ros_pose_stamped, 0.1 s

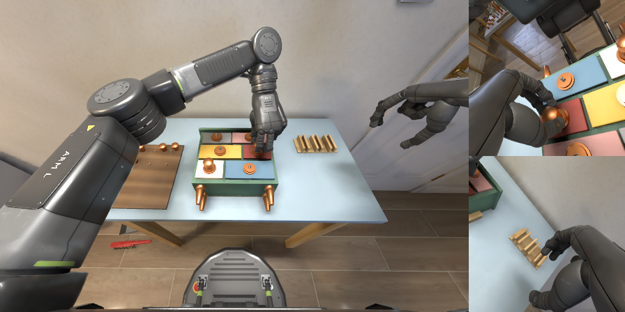R 381 -345 229, 0 0 -100, 94 33 0, 55, tips 15 12 125, 24 81 125, 6 82 125, -10 40 66, -22 39 59. L 429 -71 135, 0 -1 -100, 98 21 0, 15, tips 25 -32 124, 25 -64 126, 4 -61 124, -10 -43 56, -22 -41 51. Base. Head 0 46. Camera 133 -3 469, 60 0 -80, 0 -100 0
right_pose: {position: {x: 0.3812, y: -0.3450, z: 0.2292}, orientation: {x: -0.578, y: -0.816, z: 0.002, w: 0.001}}
right_gripper: {position: 0.0545}
right_thumb: {thumb_x: 0.0147, thumb_y: 0.0117, thumb_z: 0.1245}
right_index: {index_x: 0.0238, index_y: 0.0810, index_z: 0.1253}
right_middle: {middle_x: 0.0061, middle_y: 0.0815, middle_z: 0.1254}
right_ring: {ring_x: -0.0100, ring_y: 0.0399, ring_z: 0.0661}
right_little: {little_x: -0.0216, little_y: 0.0387, little_z: 0.0594}
left_pose: {position: {x: 0.4295, y: -0.0710, z: 0.1351}, orientation: {x: 0.629, y: 0.778, z: -0.003, w: 0.002}}
left_gripper: {position: 0.0155}
left_thumb: {thumb_x: 0.0250, thumb_y: -0.0319, thumb_z: 0.1238}
left_index: {index_x: 0.0251, index_y: -0.0635, index_z: 0.1257}
left_middle: {middle_x: 0.0044, middle_y: -0.0613, middle_z: 0.1241}
left_ring: {ring_x: -0.0103, ring_y: -0.0432, ring_z: 0.0557}
left_little: {little_x: -0.0217, little_y: -0.0414, little_z: 0.0513}
base: {forward: 0.0000, left: 0.0000, turn_left: 0.000}
head: {pan: 0.001, tilt: 0.800}

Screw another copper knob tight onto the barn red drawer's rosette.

right_pose: {position: {x: 0.3808, y: -0.3448, z: 0.2295}, orientation: {x: -0.578, y: -0.816, z: 0.002, w: 0.001}}
right_gripper: {position: 0.0547}
right_thumb: {thumb_x: 0.0148, thumb_y: 0.0110, thumb_z: 0.1245}
right_index: {index_x: 0.0238, index_y: 0.0808, index_z: 0.1253}
right_middle: {middle_x: 0.0061, middle_y: 0.0816, middle_z: 0.1254}
right_ring: {ring_x: -0.0100, ring_y: 0.0398, ring_z: 0.0661}
right_little: {little_x: -0.0212, little_y: 0.0392, little_z: 0.0591}
left_pose: {position: {x: 0.4292, y: -0.0708, z: 0.1359}, orientation: {x: 0.633, y: 0.774, z: -0.002, w: 0.002}}
left_gripper: {position: 0.0169}
left_thumb: {thumb_x: 0.0245, thumb_y: -0.0308, thumb_z: 0.1238}
left_index: {index_x: 0.0251, index_y: -0.0651, index_z: 0.1257}
left_middle: {middle_x: 0.0044, middle_y: -0.0628, middle_z: 0.1241}
left_ring: {ring_x: -0.0106, ring_y: -0.0436, ring_z: 0.0554}
left_little: {little_x: -0.0213, little_y: -0.0414, little_z: 0.0514}
base: {forward: 0.0000, left: 0.0001, turn_left: 0.000}
